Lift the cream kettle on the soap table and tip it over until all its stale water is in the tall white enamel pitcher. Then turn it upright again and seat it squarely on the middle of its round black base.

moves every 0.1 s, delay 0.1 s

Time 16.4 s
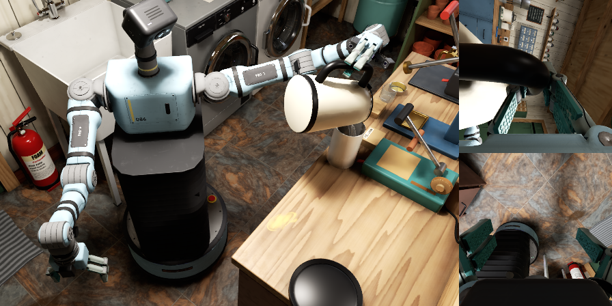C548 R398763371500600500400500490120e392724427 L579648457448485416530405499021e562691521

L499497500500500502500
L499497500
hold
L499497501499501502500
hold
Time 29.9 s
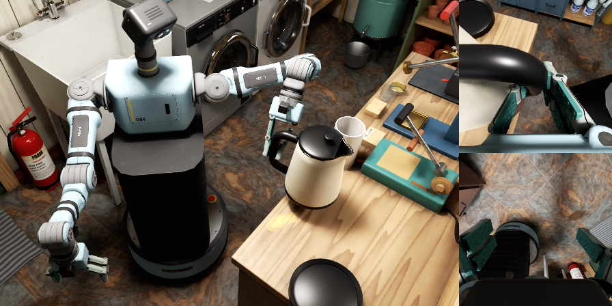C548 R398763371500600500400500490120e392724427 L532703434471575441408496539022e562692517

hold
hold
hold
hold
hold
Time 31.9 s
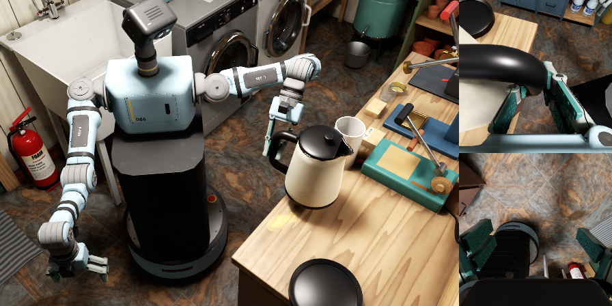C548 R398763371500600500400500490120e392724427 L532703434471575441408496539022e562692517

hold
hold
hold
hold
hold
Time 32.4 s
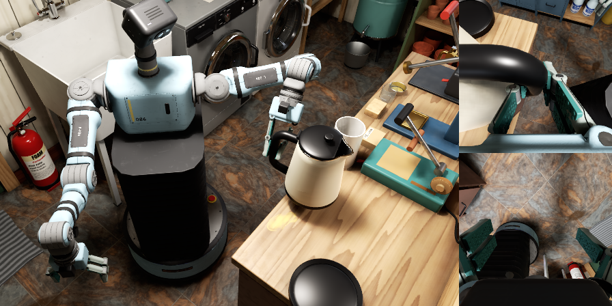C548 R398763371500600500400500490120e392724427 L532703434471575441408496539022e562692517

hold
hold
hold
hold
hold
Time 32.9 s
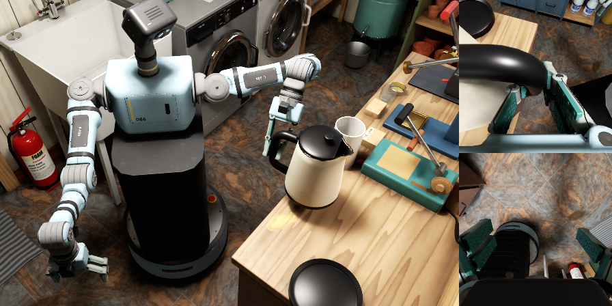C548 R398763371500600500400500490120e392724427 L532703434471575441408496539022e562692517

hold
hold
hold
hold
hold
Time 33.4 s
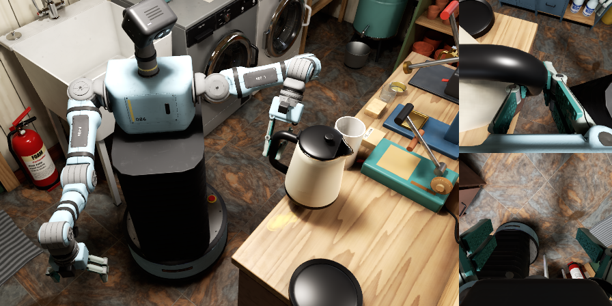C548 R398763371500600500400500490120e392724427 L532703434471575441408496539022e562692517

hold
hold
hold
hold
hold
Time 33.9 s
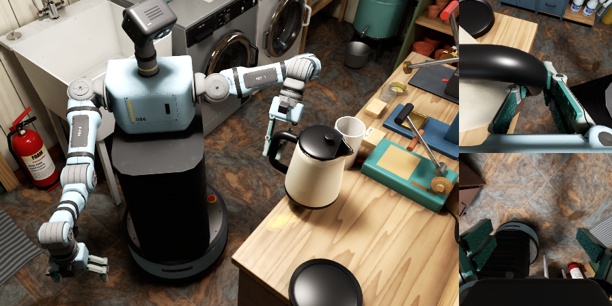C548 R398763371500600500400500490120e392724427 L532703434471575441408496539022e562692517

hold
hold
hold
hold
hold
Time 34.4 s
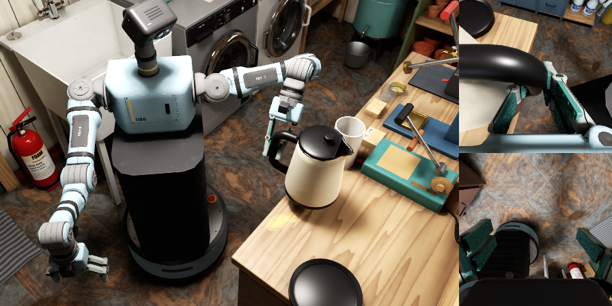C548 R398763371500600500400500490120e392724427 L532703434471575441408496539022e562692517

hold
hold
hold
hold
hold
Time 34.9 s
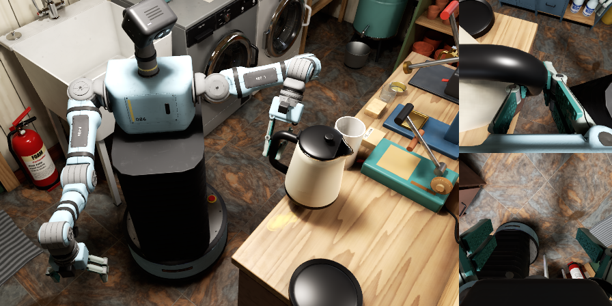C548 R398763371500600500400500490120e392724427 L532703434471575441408496539022e562692517

hold
hold
hold
hold
hold
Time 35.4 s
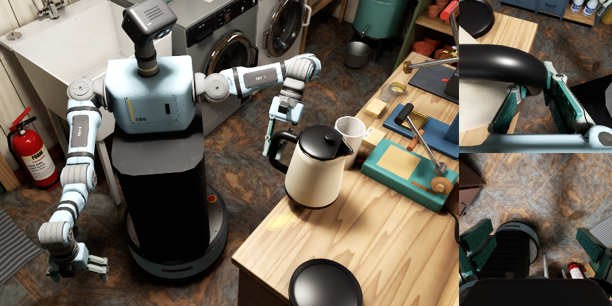C548 R398763371500600500400500490120e392724427 L532703434471575441408496539022e562692517

hold
hold
hold
hold
hold
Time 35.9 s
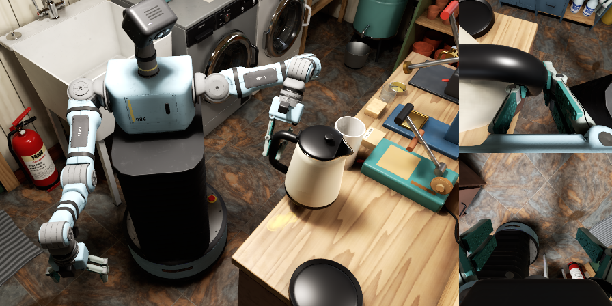C548 R398763371500600500400500490120e392724427 L532703434471575441408496539022e562692517

hold
hold
hold
hold
hold
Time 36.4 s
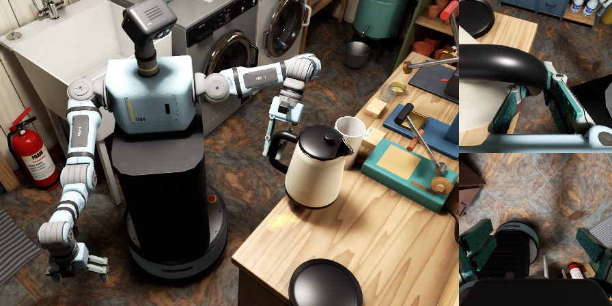C548 R398763371500600500400500490120e392724427 L532703434471575441408496539022e562692517

hold
hold
hold
hold
hold
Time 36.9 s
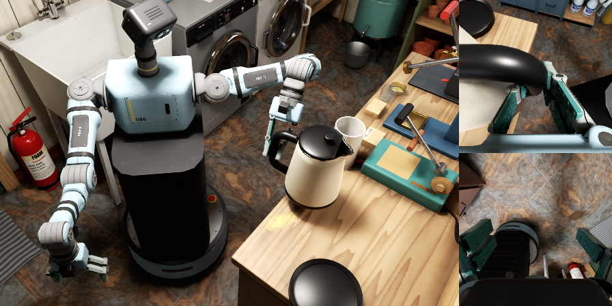C548 R398763371500600500400500490120e392724427 L532703434471575441408496539022e562692517

hold
hold
hold
hold
hold
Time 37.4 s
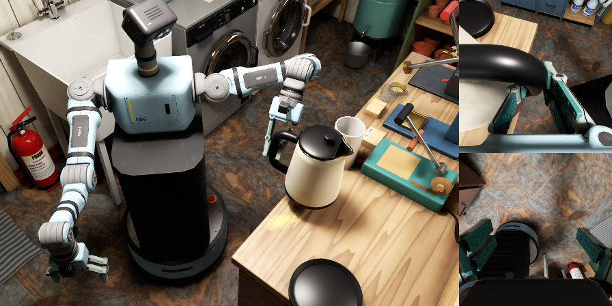C548 R398763371500600500400500490120e392724427 L532703434471575441408496539022e562692517

hold
hold
hold
hold
hold
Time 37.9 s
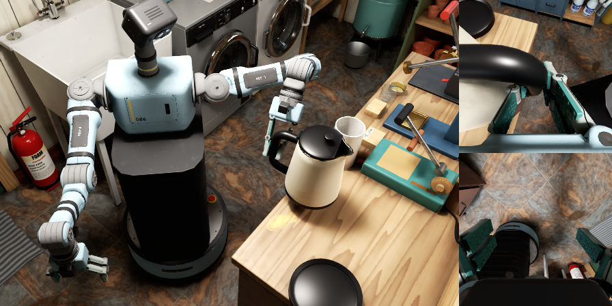C548 R398763371500600500400500490120e392724427 L532703434471575441408496539022e562692517

hold
hold
hold
hold
hold
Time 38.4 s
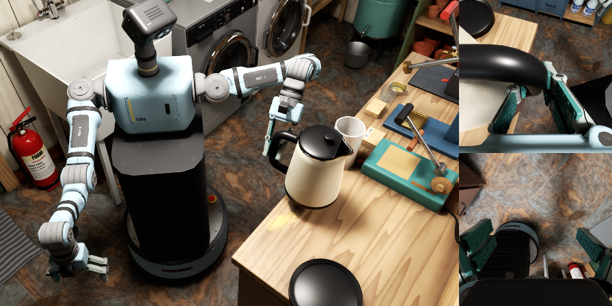C548 R398763371500600500400500490120e392724427 L532703434471575441408496539022e562692517

hold
hold
hold
hold
hold
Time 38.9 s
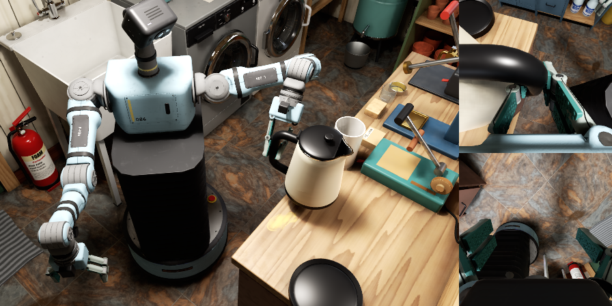C548 R398763371500600500400500490120e392724427 L532703434471575441408496539022e562692517

hold
hold
hold
hold
hold
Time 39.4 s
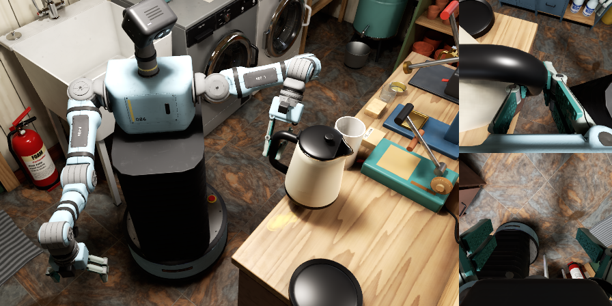C548 R398763371500600500400500490120e392724427 L532703434471575441408496539022e562692517

hold
hold
hold
hold
hold
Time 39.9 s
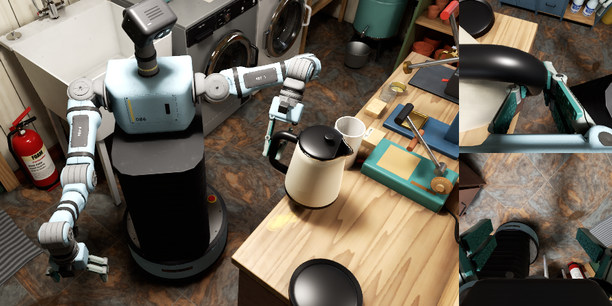C548 R398763371500600500400500490120e392724427 L532703434471575441408496539022e562692517

hold
hold
hold
hold
hold
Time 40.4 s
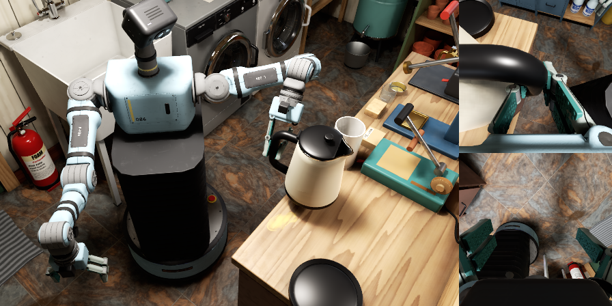C548 R398763371500600500400500490120e392724427 L532703434471575441408496539022e562692517

hold
hold
hold
hold
hold
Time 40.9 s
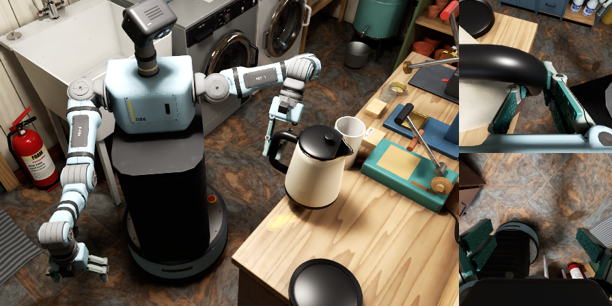C548 R398763371500600500400500490120e392724427 L532703434471575441408496539022e562692517

hold
hold
hold
hold
hold
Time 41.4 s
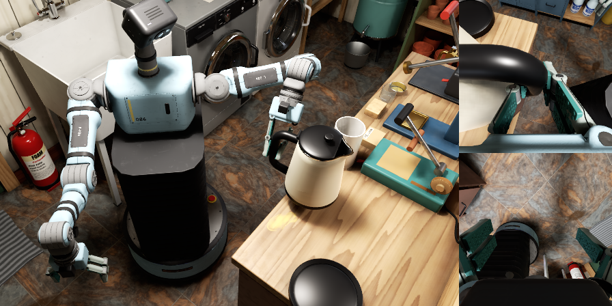C548 R398763371500600500400500490120e392724427 L532703434471575441408496539022e562692517

hold
hold
hold
hold
hold
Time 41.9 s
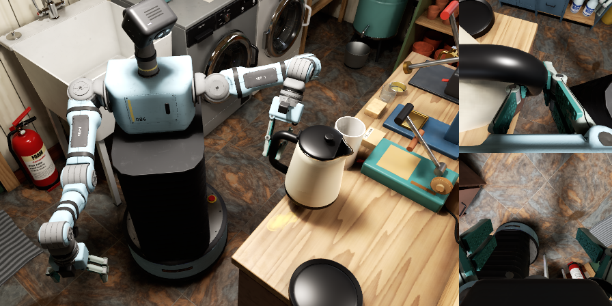C548 R398763371500600500400500490120e392724427 L532703434471575441408496539022e562692517

hold
hold
hold
hold
hold
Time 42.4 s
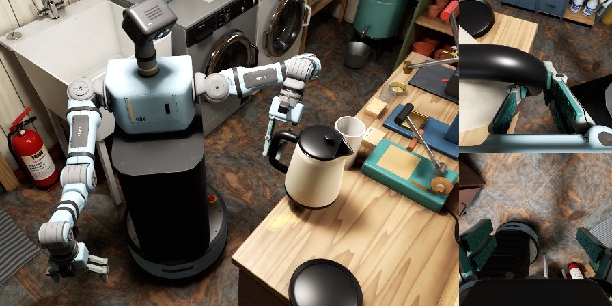C548 R398763371500600500400500490120e392724427 L532703434471575441408496539022e562692517

hold
hold
hold
hold
hold
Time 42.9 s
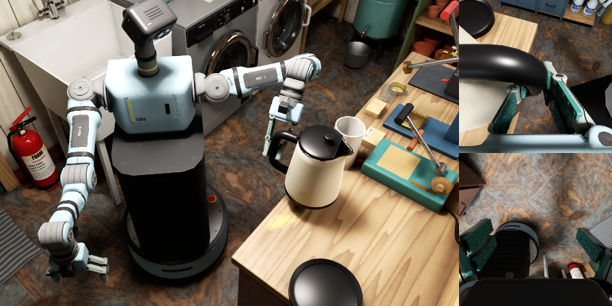C548 R398763371500600500400500490120e392724427 L532703434471575441408496539022e562692517

hold
hold
hold
hold
hold
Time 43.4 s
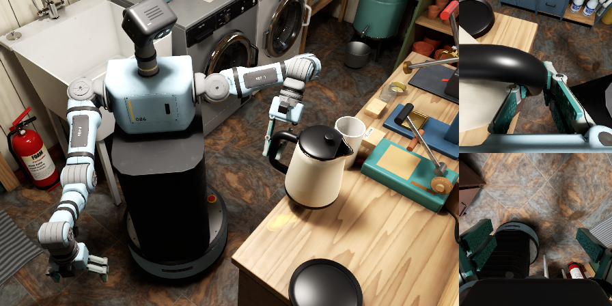C548 R398763371500600500400500490120e392724427 L532703434471575441408496539022e562692517

hold
hold
hold
hold
hold
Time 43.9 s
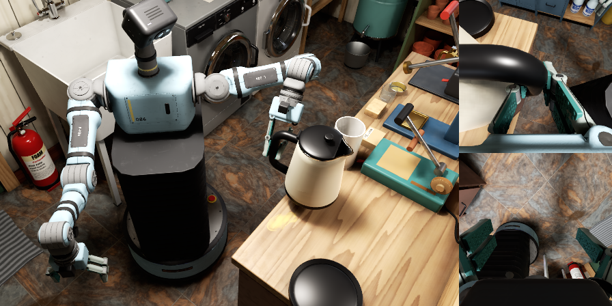C548 R398763371500600500400500490120e392724427 L532703434471575441408496539022e562692517

hold
hold
hold
hold
hold
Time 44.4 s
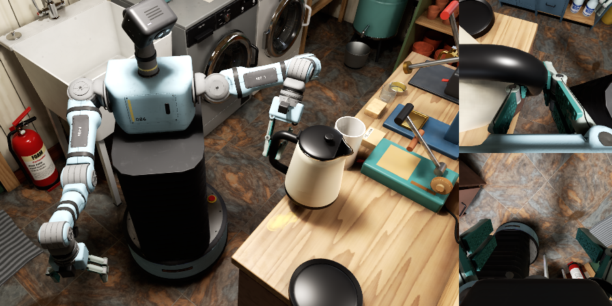C548 R398763371500600500400500490120e392724427 L532703434471575441408496539022e562692517

hold
hold
hold
hold
hold
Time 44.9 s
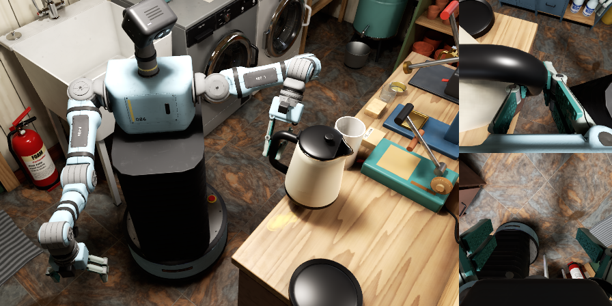C548 R398763371500600500400500490120e392724427 L532703434471575441408496539022e562692517

hold
hold
hold
hold
hold
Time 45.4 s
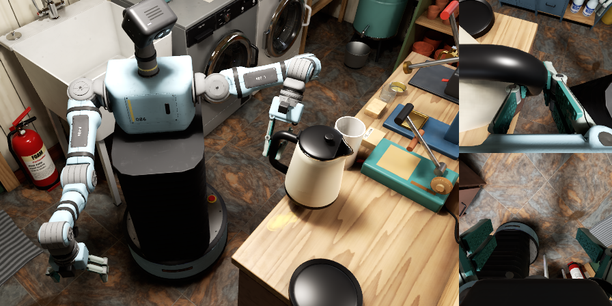C548 R398763371500600500400500490120e392724427 L532703434471575441408496539022e562692517

hold
hold
hold
hold
hold
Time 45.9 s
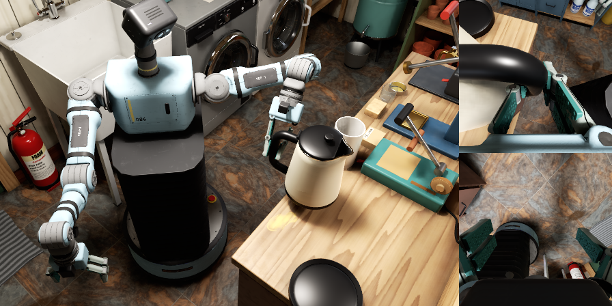C548 R398763371500600500400500490120e392724427 L532703434471575441408496539022e562692517

hold
R499498501 L500495501e498487505
R499493501e500493500 L500490501e496479508
R499486501e500486500 L500483502498500497500e497475507
R499479501e500481499 L499476503e494465510
